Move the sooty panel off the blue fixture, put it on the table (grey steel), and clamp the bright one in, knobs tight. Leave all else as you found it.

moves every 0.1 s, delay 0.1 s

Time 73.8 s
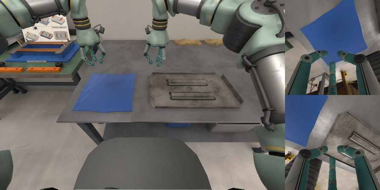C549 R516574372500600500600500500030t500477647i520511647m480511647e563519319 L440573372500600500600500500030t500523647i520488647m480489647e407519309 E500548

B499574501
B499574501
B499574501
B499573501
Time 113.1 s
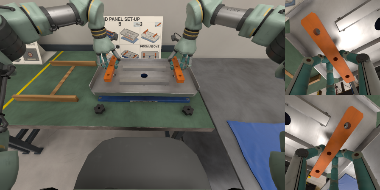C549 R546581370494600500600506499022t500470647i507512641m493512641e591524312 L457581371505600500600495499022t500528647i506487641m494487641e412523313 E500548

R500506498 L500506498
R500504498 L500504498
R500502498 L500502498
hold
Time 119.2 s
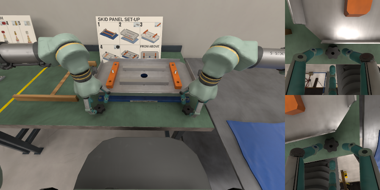C549 R553595318499600500572501430059t500463646i532519647m468518646e620534295 L449596322500600500587500549059t500537647i532481647m467481647e384531297 E500548

R500494499500498500500
R499489500500495499500
R498489503500487499500
R498493505500479499500
R498501505500479499500
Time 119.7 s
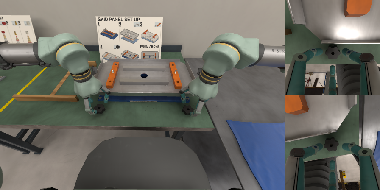C549 R553594318500600500574500432059t500463646i532519647m468518646e619533296 L449595322500600500587500549059t500537647i532481647m467481647e384531297 E500548

R499507503500484500500
R499507501
R500505500
hold
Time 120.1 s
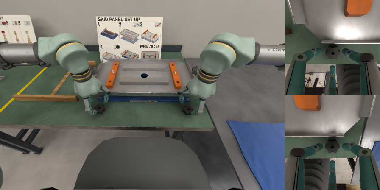C549 R552595320500600500586500449059t500463646i532519647m468518646e618533297 L449596322500600500587500549059t500537647i532481647m467481647e384531297 E500548

hold
hold
R500502499 L500502498
R500505499 L501505498
R500510499 L501510498500500499500
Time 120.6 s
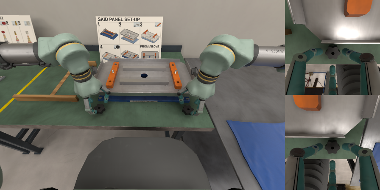C549 R552596320500600500587500450059t500462646i532519647m468518646e618533297 L449596322500600500587500549059t500537647i532481647m467481647e384531297 E500548

R500514499 L501513498
R499517499 L500516498
R499517499501499500500 L500516499
R499515499 L500515499
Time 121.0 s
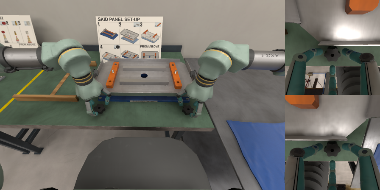C549 R552600320500600500586500450059t500463646i532519647m468518646e618535297 L450599321500600500587500549059t500537647i532481647m467481647e384534298 E500548

R500512499 L500512499
R500507499500500500500
hold
hold
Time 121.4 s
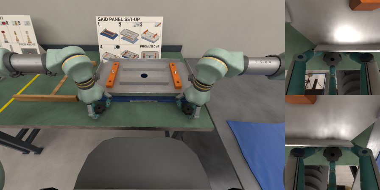C549 R552604320500600500587500451059t500463646i532519647m468518646e618538298 L450604321500600500587500549059t500537647i532481647m467481647e383536298 E500548

Rt500503500i496498500m503498500 Lt500495500i496503500m505503500
Rt500511500i490494500m510494500 Lt500488500i489507500m511506500
Ri490494500 Lt500487500i489507500m511506500
Rt500511500i489494500m510494500 Lt500492500
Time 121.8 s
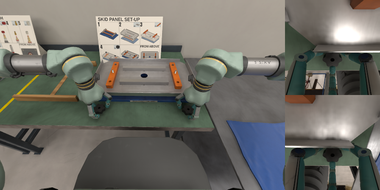C549 R552604320500600500587500450052t500466646i529517647m471517646e618538298 L450604321500600500587500549050t500532647i529483647m471483647e383537298 E500548

R500499499t500502500i496497499m504498499 L500499499t500493497i490506496m510506496
Rt500510496i485491493m514492494 Lt500483492i479512488m521513488
Rt500520490i474485483m526485484 Lt500474486i468518478m532518478
Rt500526486i467482478m532482479 Lt500480490i475515485m525514485
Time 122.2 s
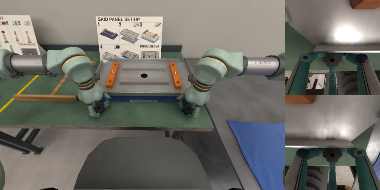C549 R552604320500600500587500450036t500473646i523513647m477513646e618538298 L450604321500600500587500549035t500525646i522487647m478487646e383537298 E500548

Ri469482479 Lt500482492i478513488m523513488
hold
Rt500524488
hold
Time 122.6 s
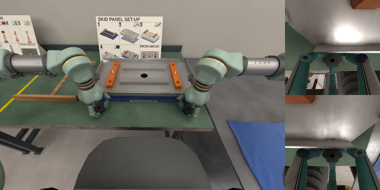C549 R552605320500600500587500450033t500475645i521512646m478512645e618538298 L450604321500600500587500549034t500525646i522487646m478488646e383537298 E500548

hold
R500488499 L500488499
R500476499 L500477499
R500458499 L500459499
R500445499 L500446499
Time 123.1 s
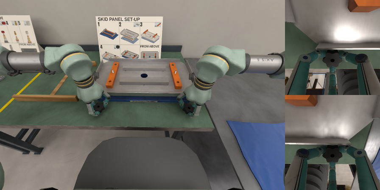C549 R552601320500600500587500450033t500475645i521512646m478512645e618537297 L450601321500600500587500549034t500525646i522487646m478488646e383535298 E500548

R500436499 L500436499t500479490i475516485m526515485
R499435500500498500500 L501435501500496500500t500477488i472517482m529516482
R498445507500490500500 L502446507500483500500t500474486i470519479m532518479
R496460515500481500500 L504460516500467500500e513478502
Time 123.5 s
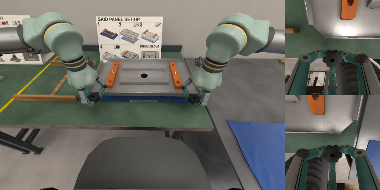C549 R552582321500600500587500451033t500475645i521512646m478512645e618527295 L450582322501600500586499551034t500524646i522487646m478487646e384526295 E500548

R495475525500472499500 L505476525500450500500t500475487
R495487532500465499500 L506486532499437500500m531519479
R494493537500461499500 L507493536499430500500
R494496538500459500500 L507496537500426500500
